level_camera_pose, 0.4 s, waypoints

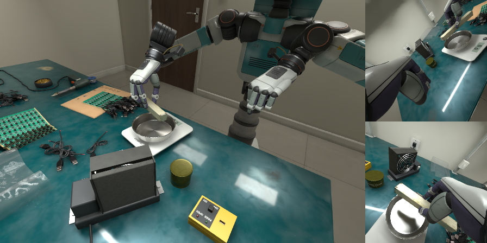R -90 295 515, 16 97 -18, -73 0 -68, 18, tips 15 30 122, 21 64 123, 3 62 123, -13 61 120, -28 59 108. L 216 255 432, -8 100 -5, 85 10 51, 0, tips 22 -45 80, 18 -49 119, 6 -37 87, -9 -31 78, -19 -32 71. Camera 428, 4 57 82, 100 -7 0
R477574379516597482427500432018t500500500i500500500m500500500r500500500l500500500 L554564358492600495585510551000t500500500i500500500m500500500r500500500l500500500

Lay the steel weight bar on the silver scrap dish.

R482579375518597482429500429003t502543474i498471489m502486494r501493497l501498500 Lt499500500i500500501r501499500
